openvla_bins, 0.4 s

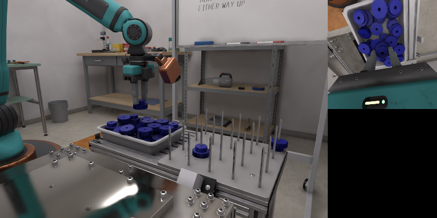R -84 -34 783, 0 96 28, 59 -23 78, 34. Camera 300, -1 -97 -25

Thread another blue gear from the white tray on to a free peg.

195 131 95 126 128 128 61
